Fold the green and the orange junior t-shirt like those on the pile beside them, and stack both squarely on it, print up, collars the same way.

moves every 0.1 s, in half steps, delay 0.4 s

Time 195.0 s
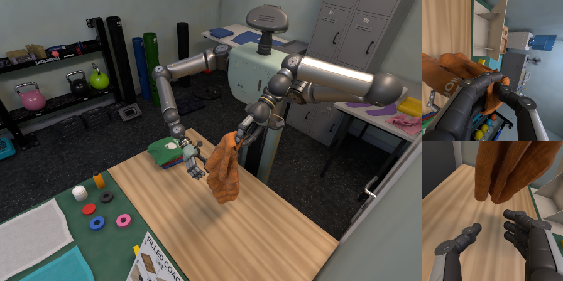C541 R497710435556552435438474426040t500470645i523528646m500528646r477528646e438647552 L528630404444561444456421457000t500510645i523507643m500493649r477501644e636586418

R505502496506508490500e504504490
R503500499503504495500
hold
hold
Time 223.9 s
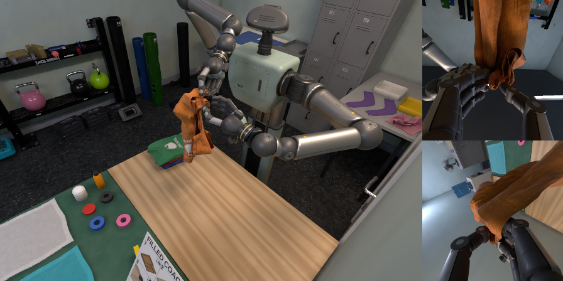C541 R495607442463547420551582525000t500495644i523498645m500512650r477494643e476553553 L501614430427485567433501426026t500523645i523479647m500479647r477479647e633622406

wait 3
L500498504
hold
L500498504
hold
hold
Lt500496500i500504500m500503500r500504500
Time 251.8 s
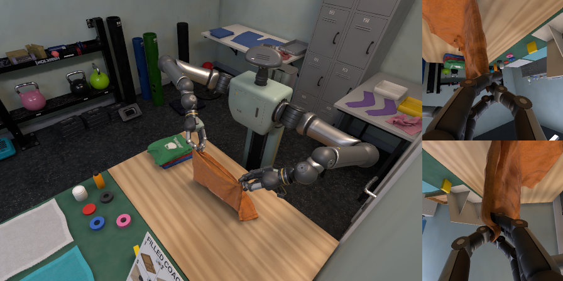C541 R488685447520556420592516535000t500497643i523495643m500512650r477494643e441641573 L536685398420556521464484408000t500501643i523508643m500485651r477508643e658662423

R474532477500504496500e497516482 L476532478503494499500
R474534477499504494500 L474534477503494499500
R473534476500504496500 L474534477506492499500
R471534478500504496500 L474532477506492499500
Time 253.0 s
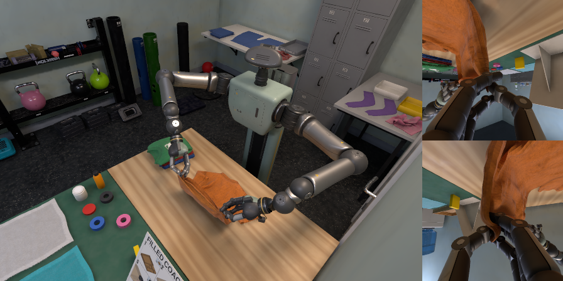C541 R470708429519555419597504526000t500497643i523495643m500512650r477494643e439656561 L519708381418555516478496402000t500501643i523508643m500485651r477508643e643664414

R474534477500508493500 L476534478506490499500
R473532476500508493500 L476532478506490499500
R474532477500508493500 L477530476507490500500
R475532475500510493500 L475530475507490500500
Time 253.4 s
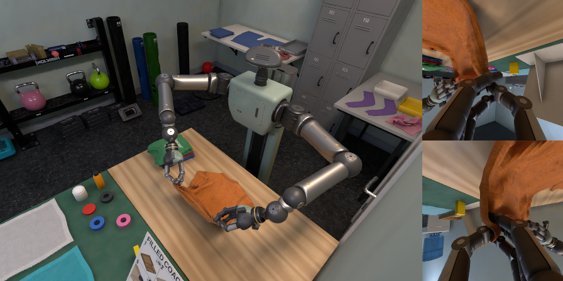C541 R464716423518555418598499520000t500497643i523495643m500512650r477494643e440661556 L513716375417554513486502401000t500501643i523508643m500485651r477508643e637665412

R473532476501510494500 L474532477506490499500
R474534477501508494500 L474532477506490501500
R473532476501508491500 L474532477507490500500
R473532476501508491500 L474532477508488498500
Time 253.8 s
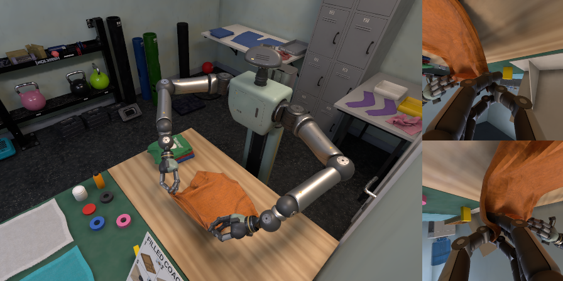C541 R458724417515554417599493514000t500497643i523495643m500512650r477494643e441666551 L508724369417554510493507401000t500501643i523508643m500485651r477508643e630668409

R473532476501508491500 L474532477510488499500
R473532476501510491500e516522463 L475532475509488501500
R474532474501510491500 L475532475509488501500
R473530476501508491500 L476530478508490498500
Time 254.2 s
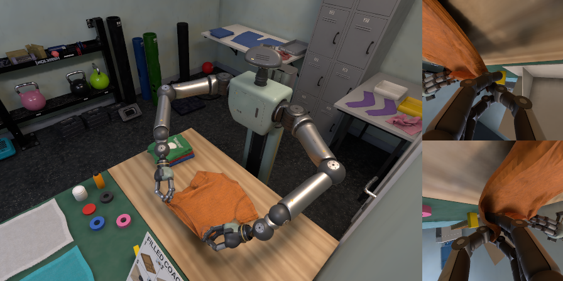C541 R452731411514554417599487508000t500497643i523495643m500512650r477494643e443672545 L502731363416554507500513401000t500501643i523508643m500485651r477508643e622672408

R477530481501506491500 L478528479507490500500
R478522482500506493500 L480522483507492500500
R484516488500506496500 L486516489506494499500
R491508492499504497500 L491510492503494499500
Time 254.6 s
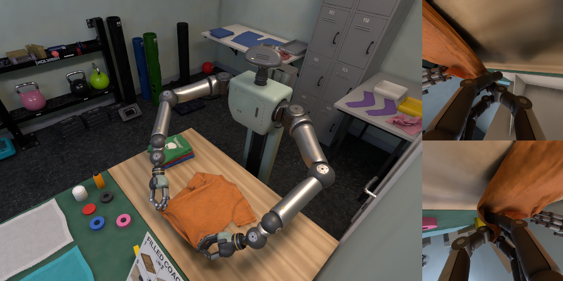C541 R446739405513554417598479501000t500497643i523495643m500512650r477494643e446677538 L496739357416554504508521403000t500501643i523508643m500485651r477508643e612677407

R497504498501502498500
L499498502
hold
hold
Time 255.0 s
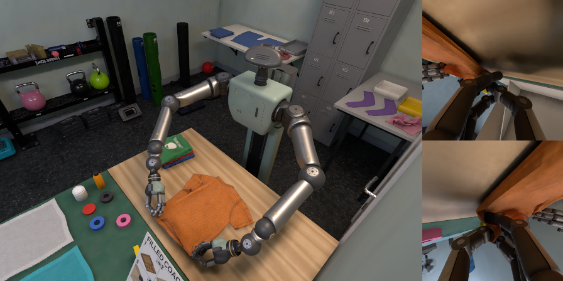C541 R443743401512554416597475498000t500497643i523495643m500512650r477494643e449681534 L493744354416554503513525404000t500501643i523508643m500485651r477508643e606680408

Rt500510495 L501498503
R498498503t500502498i500507502m500489494r500507502
Rt500485502i500522504m500505497r500517503
Rt500473502i500533503m500516496r500529503
Rt500471502m500519498r500530502
Rt500480501i500518500
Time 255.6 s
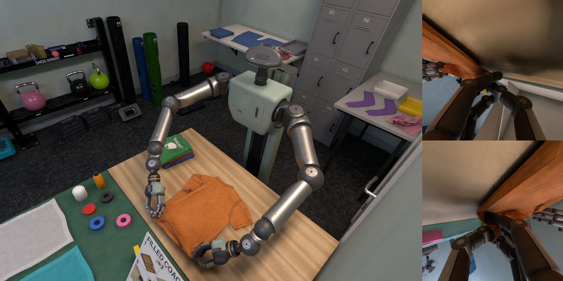C541 R442744401512554417597475497000t500497643i523495643m500512650r477495643e449681533 L492744354416554502514525404000t500501643i523508643m500485651r477508643e606680408

Rt500490500
Rm500502500
hold
hold
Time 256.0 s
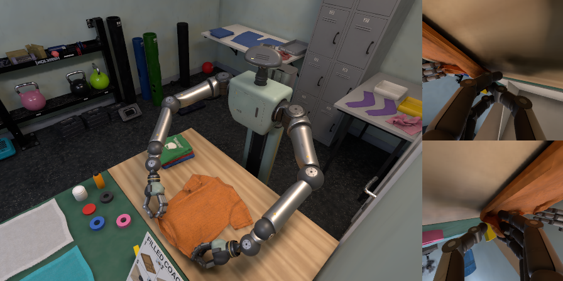C541 R442744401512554417597475497035t500474645i523525647m500527647r477523647e449681533 L492744354416554502514525404000t500500642i523508643m500485651r477508643e606680408

hold
hold
R498498503
hold
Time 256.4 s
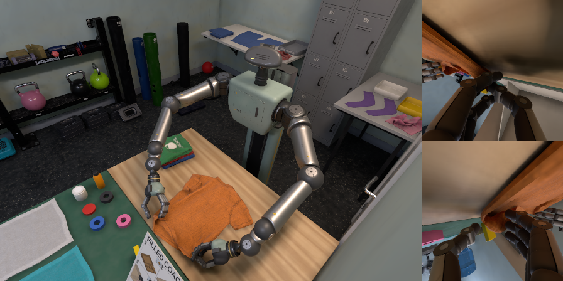C541 R442744401512554417597475497046t500468645i523531647m500531647r477530647e449681533 L492744354416554502514525404000t500500642i523508643m500485651r477508643e606680408

R498498503
hold
R499498502
hold
R497496505
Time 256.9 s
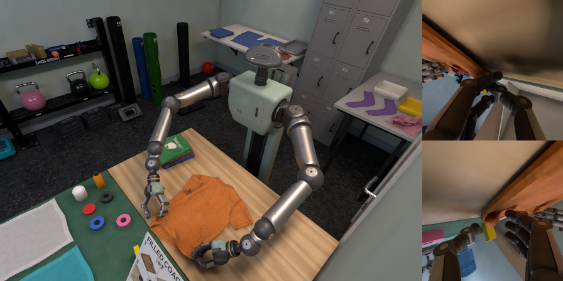C541 R442744401512554417597475497046t500467645i523531647m500531647r477530647e450681533 L492744354416554502514525404000t500500642i523508643m500485651r477508643e606680408

R483488516
R470476526
R465466530500498504500
R469462528504494509500
R478460520506490518500
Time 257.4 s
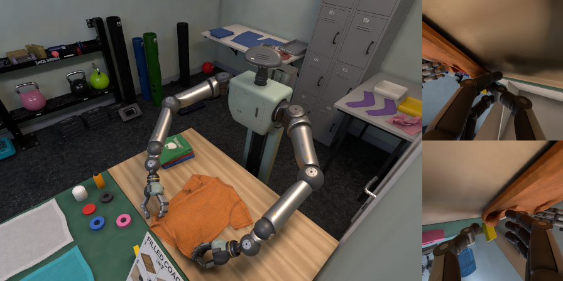C541 R441744401512554417597475497046t500467645i523531647m500531647r477530647e449680534 L492744353416554502514525404000t500500642i523508643m500485651r477508643e606680408

R490462513509486524500
R495464509511484528500
R499464506511482528500
R499464506509482527500
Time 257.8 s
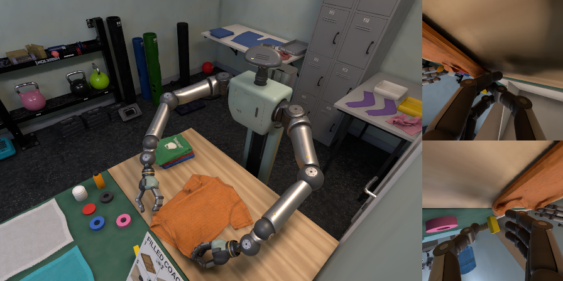C541 R434737407511556418598480500046t500467645i523531647m500531647r477530647e446674538 L492744354416554502514525404000t500500642i523508643m500485651r477508643e606680408

R499466506508482529500
R499468509511484528500
R500468507511484528500e519452481
R502470508511484528500e521454478
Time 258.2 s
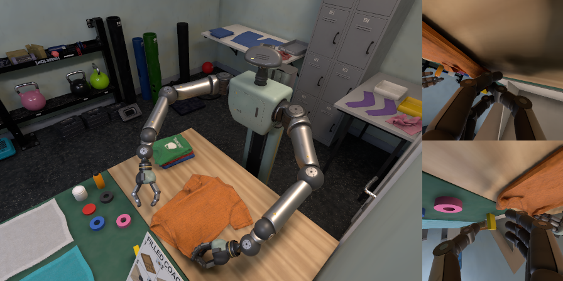C541 R433729408509564424599500512046t500467645i523531647m500531647r477530647e447663536 L492744353416554502514525404000t500500642i523508643m500485651r477508643e606680408

R504472509509484527500e519460481
R505472510509484527500
R505474510509484527500
R508476510509482527500
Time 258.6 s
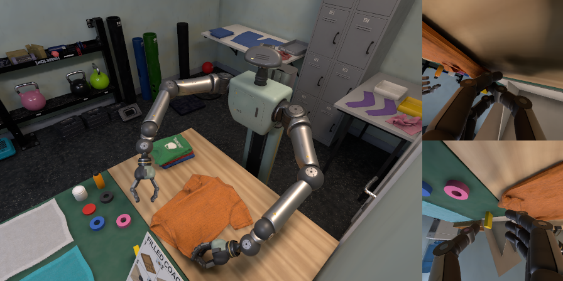C541 R432723409504571430595519525046t500467645i523531647m500531647r477530647e450653533 L492744354416554502514525404000t500500642i523508643m500485651r477508643e606681408

R510480511510482530500
R510482514510484530500
R512484515509484527500
R514488516509486524500
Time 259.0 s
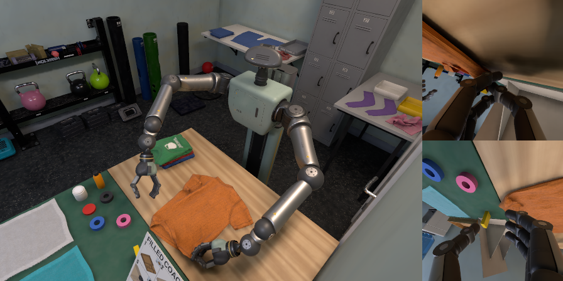C541 R433717411497576435585536538046t500467645i523531647m500531647r477530647e454644531 L492744354416554502514525404000t500500642i523508643m500485651r477508643e606680408

R512490515508488521500e509492494
R509494512507490516500e504500493
R506498509504492512500
R503498507
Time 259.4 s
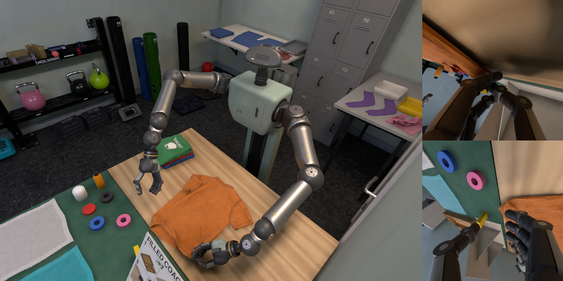C541 R436714413489579440570549551046t500467645i523531647m500531647r477530647e457637530 L492744354416554502514525404000t500500642i523508643m500485651r477508643e606680408

R504498505
hold
R501498503
hold
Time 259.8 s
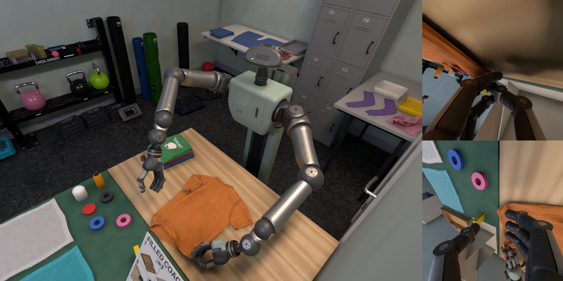C541 R437713415483580442560555558046t500467645i523531647m500531647r477530647e458635530 L492744354416554502514525404000t500500642i523508643m500485651r477508643e606680408

hold
hold
R502498501
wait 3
R510494506503494502500t500501500i500499500m500499500
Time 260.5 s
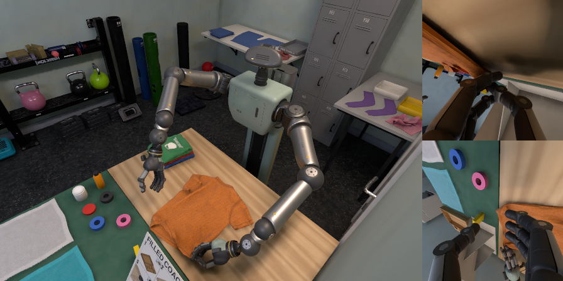C541 R438713415483580442560555558046t500467645i523531647m500531647r477530647e458635530 L492744354416554502514525404000t500500642i523508643m500485651r477508643e606680408

R524490507506488506500
R540484508507480507500
R549480509511476509500
R552482511513474510500
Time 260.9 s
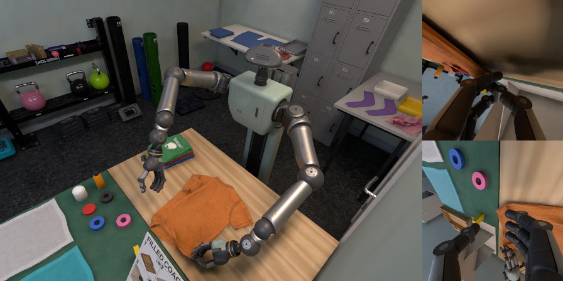C541 R438713415484580443560554559046t500467645i523531647m500531647r477530647e458635530 L492744354416554502514525404000t500500642i523508643m500485651r477508643e606680408

R555484513514472508500
R554486515514472508500
R555486513513472510500
R555490513513472510500
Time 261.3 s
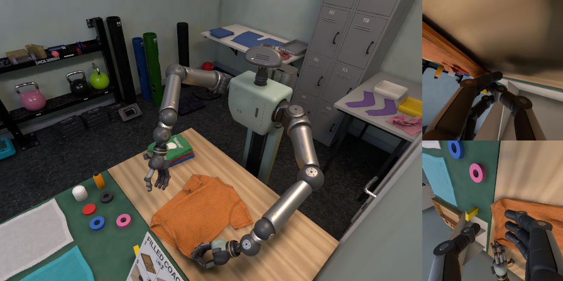C541 R447710416487583446546553571044t500468645i523530647m500530647r477530647e462630529 L492744354416554502514525404000t500500642i523508643m500485651r477508643e606680408

R557492514513474510500
R557494514513474510500
R557494514514472508500
R557496514512472507500
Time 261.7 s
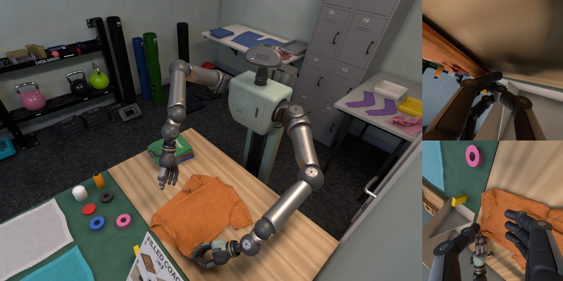C541 R459707418492588452526548584044t500468645i523530647m500530647r477530647e467624527 L492744354416554502514525404000t500500642i523508643m500485651r477508643e606680408

R559498515510472506500e534484483
R561500516511472505500
R561502516511470505500
R561504516511470502500
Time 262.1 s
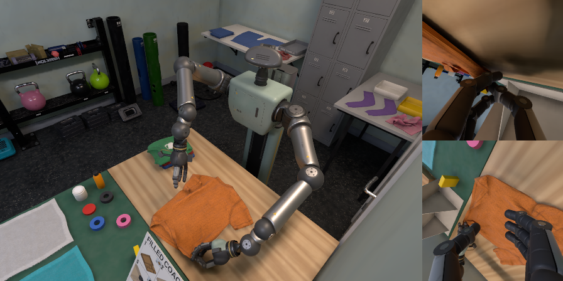C541 R472707421494591460505541591044t500468645i523530647m500530647r477530647e473620524 L492744354416554502514525404000t500500642i523508643m500485651r477508643e606680408

R561508516511470502500
R562512517511470502500
R564512518509472501500
R564514518508470502500
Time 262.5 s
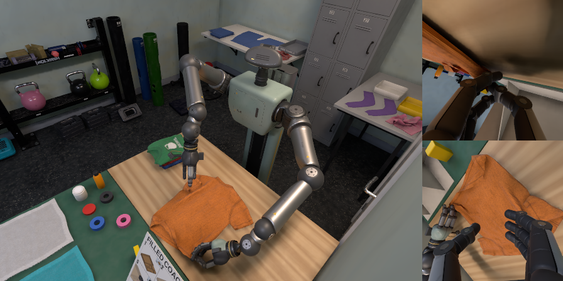C541 R485707424499594467483533593044t500468645i523530647m500530647r477530647e480616522 L492744354416554502514525404000t500500642i523508643m500485651r477508643e606681408

R563516520510470504500
R566518519511470502500
R566518519511472502500
R561520519510474504500
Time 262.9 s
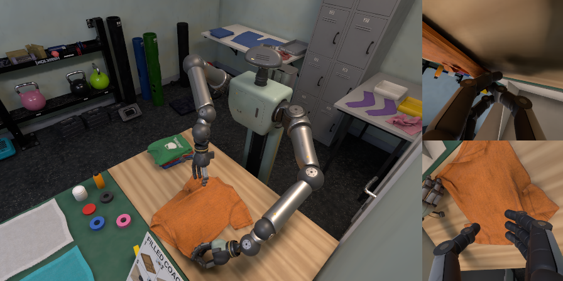C541 R499710427504597474462525589044t500468645i523530647m500530647r477530647e485615519 L492744353416554502514525404000t500500642i523508643m500485651r477508643e606681408

R551518517508476502500
R538514514504482500500
R527508510503488499500
R514504508
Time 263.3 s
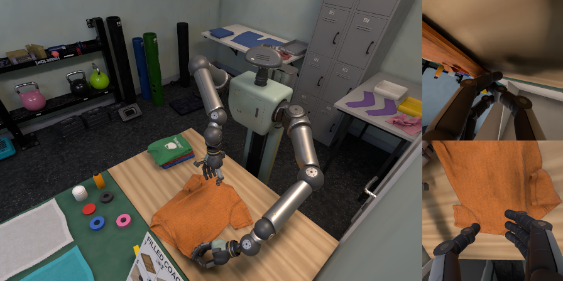C541 R514715431506598483443517580044t500468645i523530647m500530647r477530647e492615515 L492744354416554502514525404000t500500642i523508643m500485651r477508643e606681408

R504500505502498501500
hold
hold
hold
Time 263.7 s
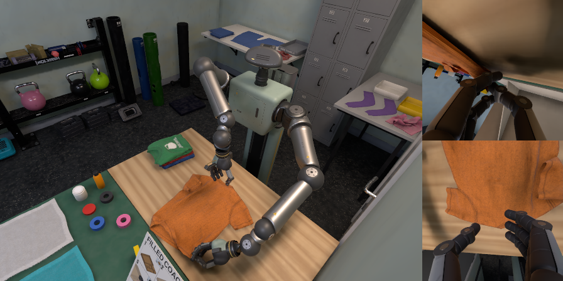C541 R521718433507599487433514573044t500468645i523530647m500530647r477530647e495616513 L492744354416554502514525404000t500500642i523508643m500485651r477508643e606681408

L499496506 B501500501
L493496512500502500500 B503500504
L488498519500504500500 B505500506
L485500524500504500500 B507500509
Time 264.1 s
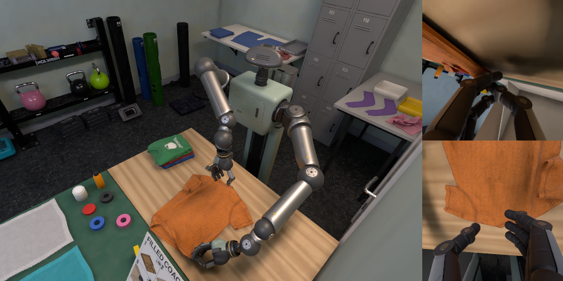C541 R521718433507599488433513573044t500468645i523530647m500530647r477530647e496616513 L492744354416554502514525404000t500500642i523508643m500485651r477508643e606681408

L479498530500504500500 B508501511
L476496535500506500500 B510501513
L476496539500506500500 B512501515
L472498541500506500500 B513501517
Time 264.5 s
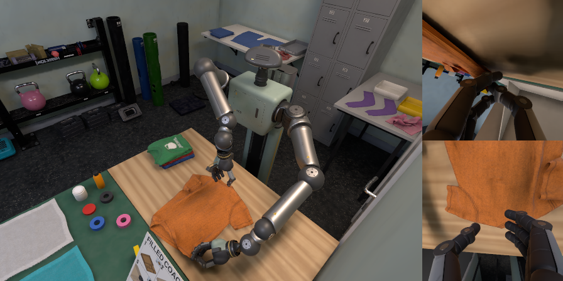C541 R522718431507599488432513572044t500468645i523530647m500530647r477530647e495616510 L492744354416554502514525404000t500500642i523508643m500485651r477508643e606681407

L470500545500508500500e486496501 B514501519
L467498550500508500500 B515501520
L467496550500508500500 B515501520
L466496552500508500500 B515501520
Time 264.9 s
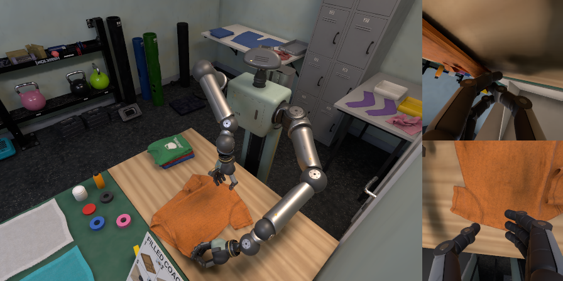C541 R524718425507599489428513569044t500468645i523530647m500530647r477530647e494616502 L492744354416554502514525404000t500500642i523508643m500485651r477508643e608681404

L467496553499508502500 B516501521
L466498552500508500500 B516501521
L466500552500510500500 B516501521
L468498548500508500500 B515501520
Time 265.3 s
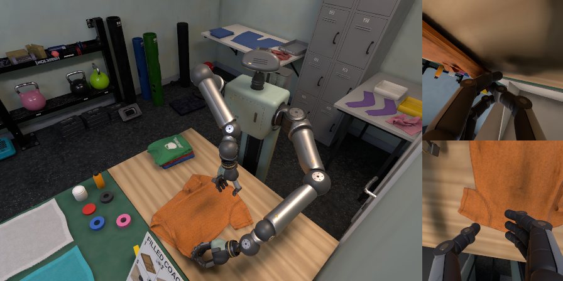C541 R528718416508599489424513564044t500468645i523530647m500530647r477530647e493616492 L492744354416554502514525404000t500500642i523508643m500485651r477508643e610680401

L469496547500508500500 B514501519
L472496541500508500500 B513500517
L475496541500506500500 B512500515
L477498533500504500500 B510501513
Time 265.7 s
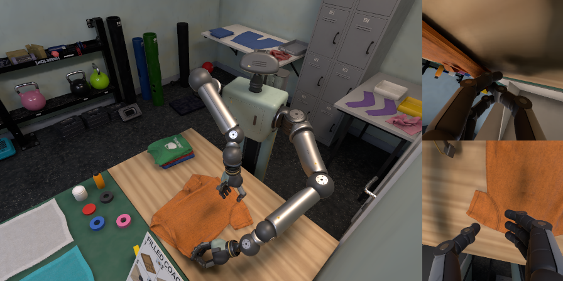C541 R532718408509599490420513559044t500468645i523530647m500530647r477530647e492616481 L492744354416554502514525404000t500500642i523508643m500485651r477508643e613681398

L479496530500504500500 B509501511
L486496522500504500500 B507500509
L488498519 B505500507
L493498512500502500500 B503500505
